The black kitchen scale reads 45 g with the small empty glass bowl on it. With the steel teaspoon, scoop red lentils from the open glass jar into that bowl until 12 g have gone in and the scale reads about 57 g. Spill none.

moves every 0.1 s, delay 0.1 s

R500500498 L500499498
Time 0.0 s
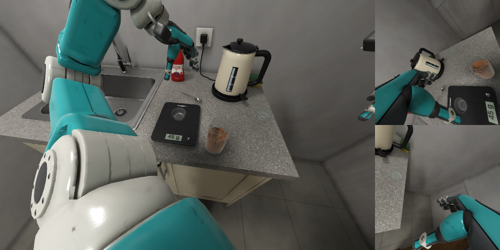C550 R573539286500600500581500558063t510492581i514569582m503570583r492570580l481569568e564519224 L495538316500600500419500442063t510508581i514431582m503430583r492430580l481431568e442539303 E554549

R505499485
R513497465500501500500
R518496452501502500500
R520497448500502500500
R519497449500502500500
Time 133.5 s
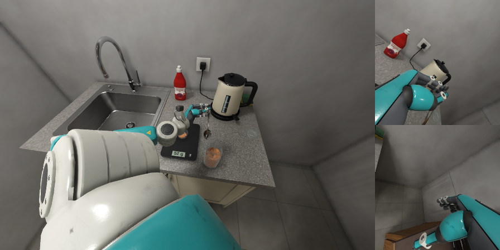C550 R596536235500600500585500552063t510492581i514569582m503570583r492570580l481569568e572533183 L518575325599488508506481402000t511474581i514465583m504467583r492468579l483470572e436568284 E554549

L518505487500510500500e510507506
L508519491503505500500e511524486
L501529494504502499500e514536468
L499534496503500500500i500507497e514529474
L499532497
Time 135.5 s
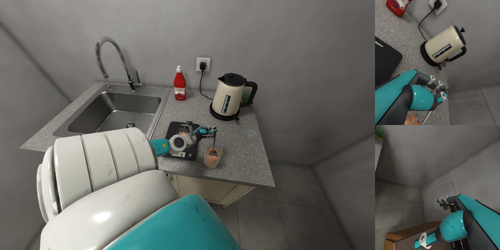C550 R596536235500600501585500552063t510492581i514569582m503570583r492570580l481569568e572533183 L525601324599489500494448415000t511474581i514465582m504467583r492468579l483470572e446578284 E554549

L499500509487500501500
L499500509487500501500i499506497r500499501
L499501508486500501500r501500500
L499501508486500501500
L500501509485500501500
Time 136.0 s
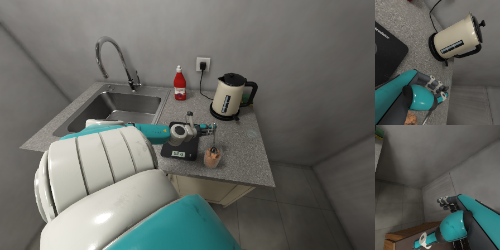C550 R596536235500600500585500552063t510492581i514569582m503570583r492570580l481569568e572533183 L525602328600492502495428431000t511474581i514465582m504467583r492468579l483470572e446569295 E554549

L500503510485500501500
L499504509484500501500
L499504508484500501500
L499504508484500501500
L499503507483500501500
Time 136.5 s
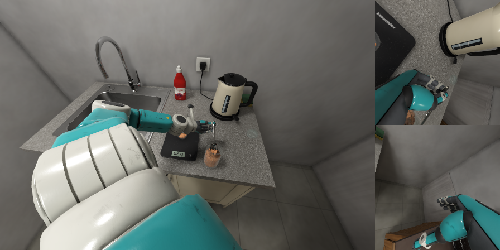C550 R596536235500600500585500552063t510492581i514569582m503570583r492570580l481569568e572533183 L525604334600495504497411454000t511474581i514465582m504467583r493468579l483470572e450562302 E554549

L499500505483500501500r499499500
L499497502485500501500
L498496501489500500500
L498497499494500500500
hold
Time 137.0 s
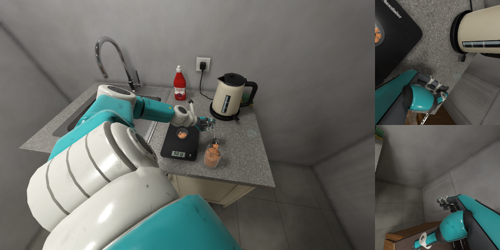C550 R596536235500600500585500552063t510492581i514569582m503570583r492570580l481569568e572533183 L526604336600498505499402479000t511474581i514465582m504466583r492467579l482470572e454555307 E554549

hold
hold
hold
hold
hold
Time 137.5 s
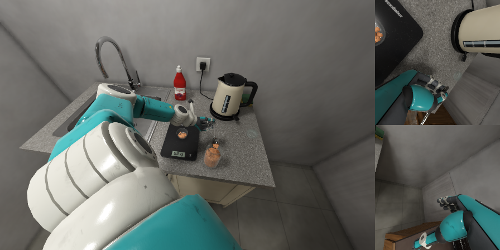C550 R596536235500600500585500552063t510492581i514569582m503570583r492570580l481569568e572533183 L526603336600498505499402479000t511474581i514465582m504466583r492467579l482470572e454555308 E554549

hold
Le499507497
hold
Le497508495
Le498511494
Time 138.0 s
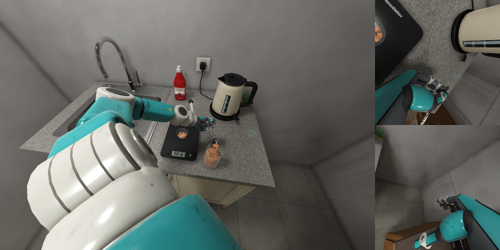C550 R596536235500600500585500552063t510492581i514569582m503570583r492570580l481569568e572533183 L526603336600498505499402479000t511474581i514466582m504466583r492467579l482470572e453556307 E554549

Le498511494
Le499514493
Le499517490
L499502501494499500500
L498505505487497500500
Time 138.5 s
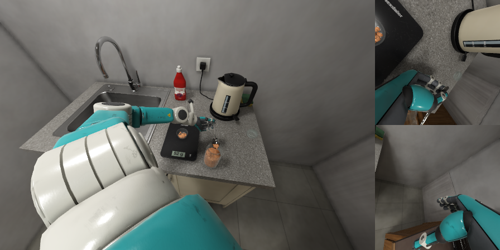C550 R596536235500600501585500552063t510492581i514569582m503570583r492570580l481569568e572533183 L525604337600498506499401483000t511474581i514466582m504466583r492467579l482470572e452564302 E554549

L493506507486496500500
L487505507488494500500
L477504509492492500500
L468503512494490499500
L462503515497488499500
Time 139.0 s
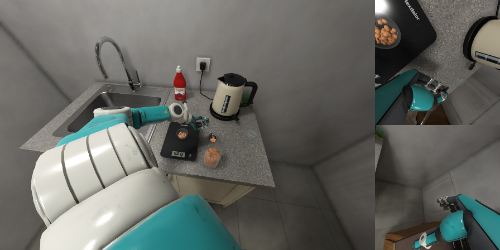C550 R596536235500600500585500552063t510492581i514569582m503570583r492570580l481569568e572533183 L518607342599500516500400501000t511474581i514466582m504466583r492467579l482470572e451565301 E554549

L458503518499486500500t502490496i500506498m499506496
L456505520500484500500
L454509522501483500500
L453512523502482501500i499505498m501503499
L454514523503481501500
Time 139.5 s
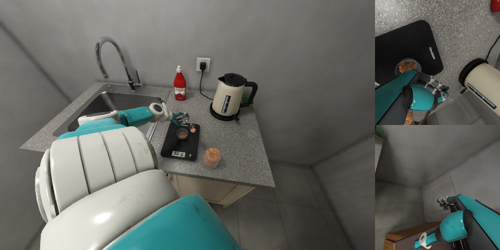C550 R596536235500600500585500552063t510492581i514569582m503570583r492570580l481569568e572533183 L495611354590500543499400502000t511474581i515465583m501467582r492467579l482470572e445565297 E554549

L456516521504482502500
L458517519505483503500
L469515514507487505500t500490497i499506498m501505498
L482510507509492507500
L492502502512497509500
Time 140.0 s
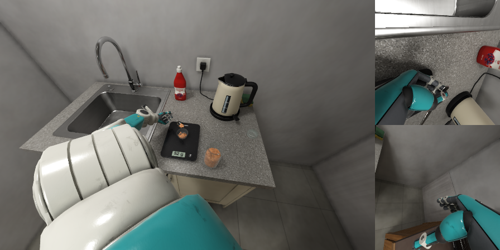C550 R596536235500600500585500552063t510492581i514569582m503570583r492570580l481569568e572533183 L474620366574499567507401491000t511474582i514465583m502466583r492467579l482470572e452573295 E554549

L498495499515499511500t501489496i500508497m501506497
L501490496516500511500
L502487495516500511500
L503486494515500511500i499506497m500507496
L504485493516500512500
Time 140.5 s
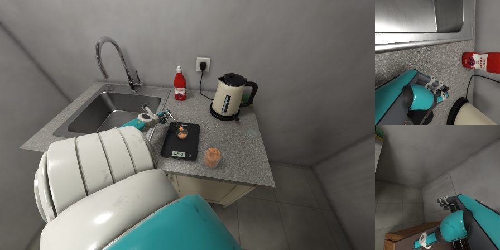C550 R596536235500600500585500552063t510492581i514569582m503570583r492570580l481569568e572533183 L475615365574494567526411464000t511474582i515466583m503466583r492466579l482470572e447575289 E554549

L505485492516500512500
L505485492516500511500
L505486490516500511500e493500492
L506486489516499512500e493498494
L507486489516500511500
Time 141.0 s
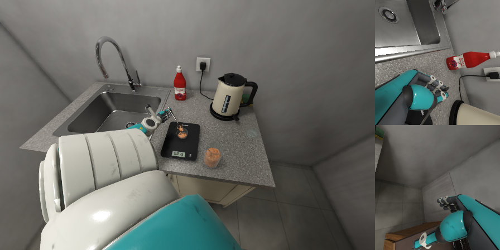C550 R596536235500600500585500552063t510492581i514569582m503570583r492570580l481569568e572533183 L477608361576491565542431442000t511474582i515466583m502467583r492466579l482470572e443575284 E554549

L508487488515500511500
L509488486515500511500
L509489486516500512500
L509490486516500512500
L510491485515500511500
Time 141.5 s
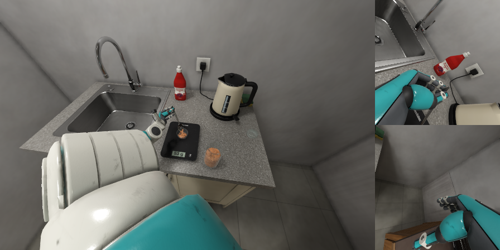C550 R596536235500600500585500552063t510492581i514569582m503570583r492570580l481569568e572533183 L482601355578488562554461425000t511474582i515466583m502467583r492467579l482470572e442576279 E554549

L509494486513500510500
L507495489511500508500
L504495493507500504500
L501494496
L500481497
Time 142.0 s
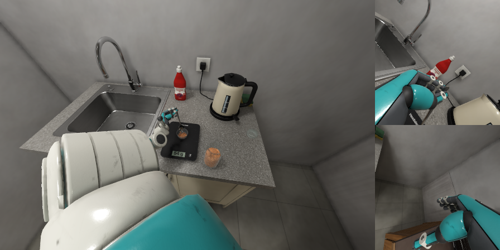C550 R596536235500600500585500552063t510492581i514569582m503570583r492570580l481569568e572533183 L486598350579487560558484420000t511474582i515466583m502467583r492467579l483470572e442578276 E554549

L503463495498501499500
L514459485498504498500e484485498
L526464475499508499500e486484504
L534472470499511499500
L538478468499512499500e495488515
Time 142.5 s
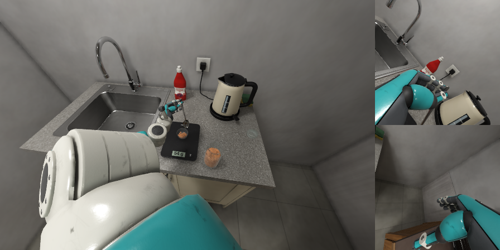C550 R596536235500600501585500552063t510492581i514569582m503570583r492570580l481569568e572533183 L494581342583487554551481416000t511474582i515466583m502467583r492467579l483470572e436573275 E554549

L539484467498512499500e499485526
L540489467498512499500e506487532
L538493469498512499500e513491533
L535497472498511499500e517501524
L524502480499508500500
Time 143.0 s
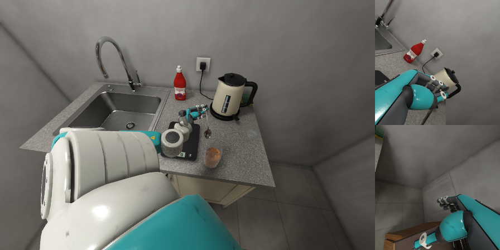C550 R596536235500600500585500552063t510492581i514569582m503570583r492570580l481569568e572533183 L515575324593488535532476408000t511474582i515466583m502467583r492467579l483470572e438567287 E554549

L513508488501504500500
L504522493503502500500
L501535495504501501500t500488495i498507497
L500536496
L500528498
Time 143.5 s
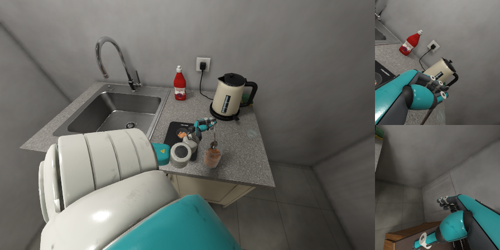C550 R596536235500600501585500552063t510492581i514569582m503570583r492570580l481569568e572533183 L521586319595487529526480406000t511474582i514466583m502467583r492467579l483470572e443574286 E554549

L499521500
L499518500499500500500
L499514500497500499500
L498509501495500499500
L498507501493500498500
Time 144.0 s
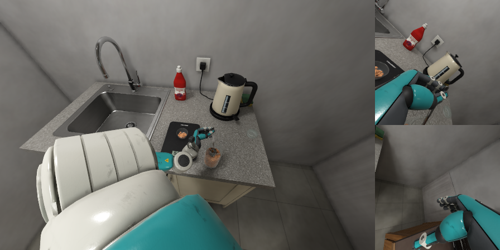C550 R596536235500600501585500552063t510492581i514569582m503570583r492570580l481569568e572533183 L521596319595487529526477406000t510474582i513465583m502467583r492467579l483470572e446579282 E554549

L498506501491500497500
L498506502489500497500
L498506502489500497500
L498505502490500497500
L498503502490500497500
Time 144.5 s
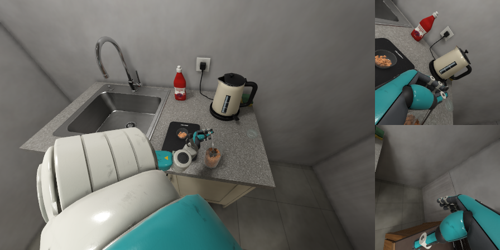C550 R596536235500600501585500552063t510492581i514569582m503570583r492570580l481569568e572533183 L520600321594489532524458413000t510474582i513465583m502467583r492467579l483470572e446578283 E554549

L498501503489500497500
L498501505489500496500
L497500507488500496500
L496500508487500496500
L496500509487500496500
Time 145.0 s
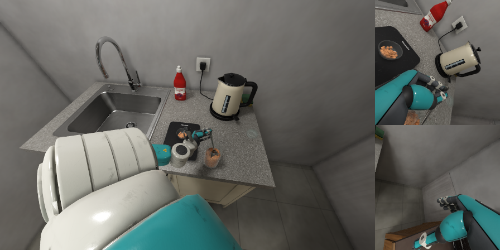C550 R596536235500600501585500552063t510492581i514569582m503570583r492570580l481569568e572533183 L519601323594490534521440423000t510474582i513466583m502467583r492467579l482470572e445576285 E554549

L496500509487500496500
L496500508487500496500
L496501508486500496500
L496502509485500496500
L496503510485500496500
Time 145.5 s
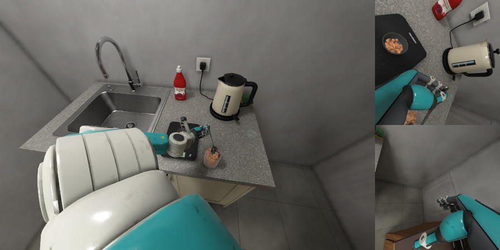C550 R596536235500600501585500552063t510492581i514569582m503570583r492570580l481569568e572533183 L518602329593492536516421441000t510474582i513466583m502467583r492467579l482470572e443570291 E554549

L496504509485500495500
L496505508484500495500
L496504507483500495500
L497503506483500495500
L498500505484500496500
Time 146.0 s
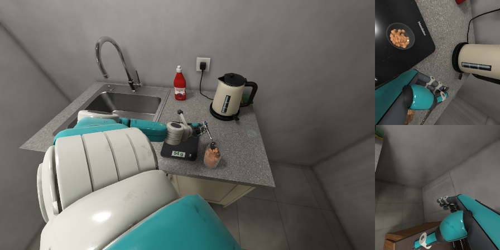C550 R596536235500600500585500552063t510492581i514569582m503570583r492570580l481569568e572533183 L516605334592496538508405470000t510474582i513466583m502467583r492467579l482470572e444562298 E554549

L498495503486500496500
L498495500491500497500
hold
hold
hold
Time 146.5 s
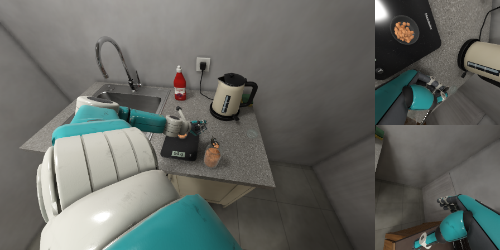C550 R596536235500600500585500552063t510492581i514569582m503570583r492570580l481569568e572533183 L516604335592498539504401484000t510474582i513466583m502467583r492467579l482470572e444558301 E554549

hold
hold
Lt499488495i500507498
hold
hold
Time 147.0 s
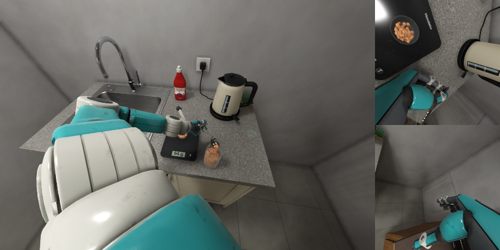C550 R596536235500600500585500552063t510492581i514569582m503570583r492570580l481569568e572533183 L516604335592498539505401484000t510474582i514466583m502467583r492467579l482470572e444558301 E554549

Le503496504
Le504492507
Le505491508
Le506491508
L496500501499499500500
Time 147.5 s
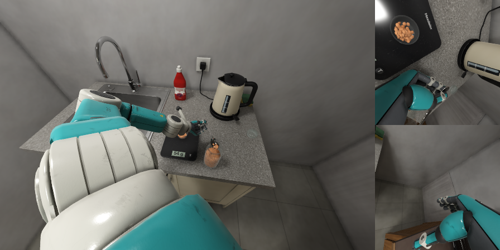C550 R596536235500600500585500552063t510492581i514569582m503570583r492570580l481569568e572533183 L516603335592498539505401484000t510474582i514466583m502467583r492467579l482470572e446555303 E554549

L489502506494498498500
L482504510491496497500t501488495
L476505514491494497500
L472504517494493498500
L467504520497493499500
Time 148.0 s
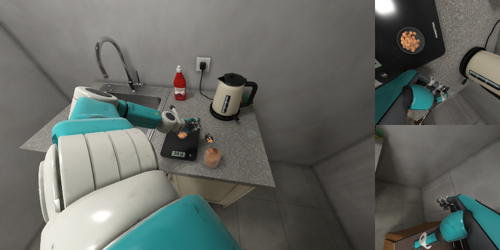C550 R596536235500600500585500552063t510492581i514569582m503570583r492570580l481569568e572533183 L507606342589500546502400496000t510474582i514466583m502467583r492467579l482470572e443554302 E554549

L463505524499492500500
L459508527501490500500
L457512528502490500500e500523487
L457516528502490501500e507527489
L459518527503490502500
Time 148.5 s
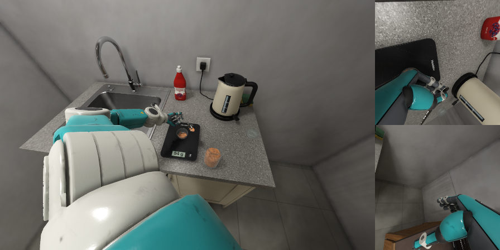C550 R596536235500600500585500552063t510492581i514569582m503570583r492570580l481569568e572533183 L488611356581499559502400496000t510474582i514466583m502467583r492467579l483470572e441560296 E554549

L463519524504491503500
L472517518505493504500
L485510508509496507500
L495501501513498510500
L499494497515499511500
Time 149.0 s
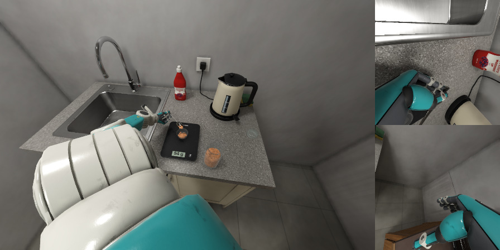C550 R596536235500600500585500552063t510492581i514569582m503570583r492570580l481569568e572533183 L474619366574498568514403482000t510474582i514466583m502467583r492467579l483470572e450573294 E554549

L500490495515499511500
L501487495516500512500t501488495i499507497m501507497l499500500
L503485494516500511500
L504485493516500511500
L505485492516500512500
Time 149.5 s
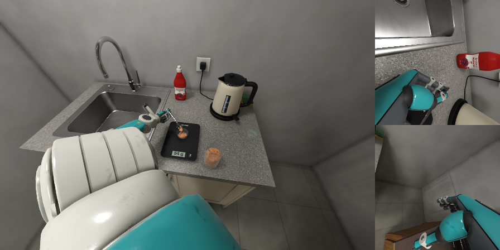C550 R596536235500600500585500552063t510492581i514569582m503570583r492570580l481569568e572533183 L475613365574494567531415457000t510474582i514466583m501467583r492467579l482470572e446574289 E554549

L505486491516500512500m502508496l500501500
L506486490516500511500
L507486489515500511500
L507487488515500511500
L508488487516500511500
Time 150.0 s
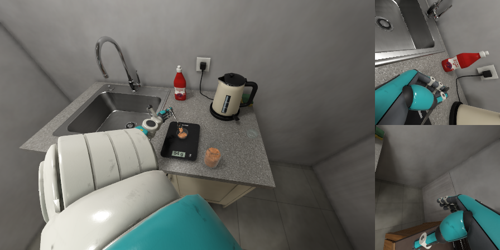C550 R596536235500600500585500552063t510492581i514569582m503570583r492570580l481569568e572533183 L479606360576490564547439436000t510474582i514466583m501468583r492467579l482470572e444578281 E554549

L509488486516500511500
L509489486516500512500e507509486
L509491485516500511500e500502493
L510492485515500511500e498500495
L509494487513500509500e500501496
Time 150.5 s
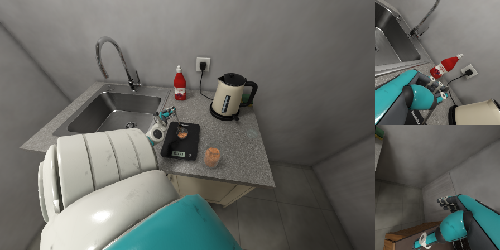C550 R596536235500600501585500552063t510492581i514569582m503570583r492570580l481569568e572533183 L483600353578487561556472422000t510474582i514466583m501468583r492467579l483470572e447583273 E554549

L505496491508500506500
L502494495504500503500
L501484498501500501500
L502473497499501499500e505505487
L508466491499505498500e490494495
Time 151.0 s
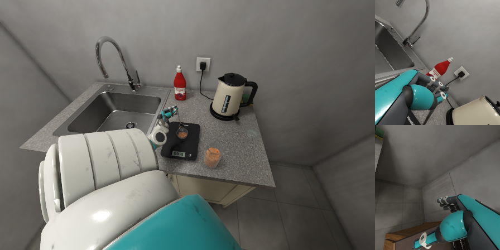C550 R596536235500600500585500552063t510492581i514569582m503570583r492570580l481569568e572533183 L486594350579488560558484420000t510474582i514466583m501468583r492467579l483470572e447584269 E554549

L515464485500509499500e472478509
L524470480499513500500e468470519
L531477476498517499500e476471522
L535482473498519499500e485474524
L537485473499520499500e493481522
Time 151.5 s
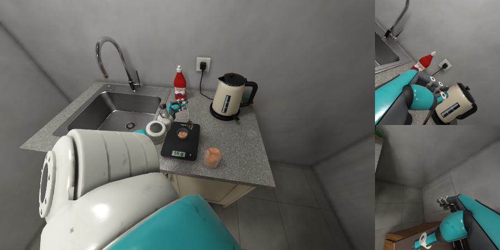C550 R596536235500600501585500552063t510492581i514569582m503570583r492570580l481569568e572533183 L498579340590487541539481410000t510474582i514466583m501468583r492467579l483470572e437574274 E554549

L538490473498520500500e500489520
L538493473498519500500t499487495i499508496m502507495e505492523
L537496475498519499500e509492527
L534498477498518499500
L523504483500512500500i500507498m500505497
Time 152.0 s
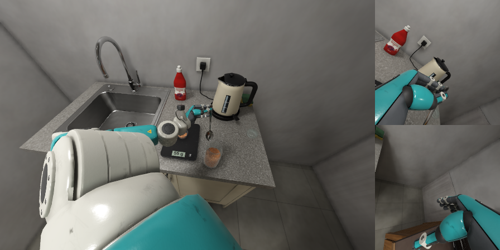C550 R596536235500600501585500552063t510492581i514569582m503570583r492570580l481569568e572533183 L519575325599487507504478403000t510475582i512466582m503468583r492467579l483470572e437567286 E554549

L511511490501506500500
L503523494503502500500
L499534495504500500500e513532472
L499535496e513523482
L500528498e509509497
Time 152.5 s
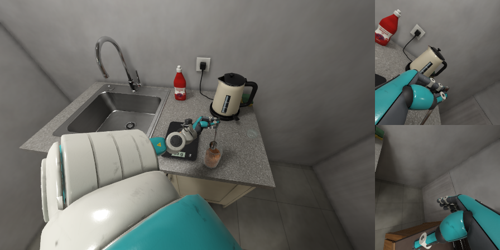C550 R596536235500600501585500552063t510492581i514569582m503570583r492570580l481569568e572533183 L524588320599487499497481402000t509474582i512466583m503467583r492467579l483470572e443577280 E554549

L499521500500501500500e506503504
L499518500498501500500e505501505
L498513499496500501500
L498509499494500501500
L499507500492500500500
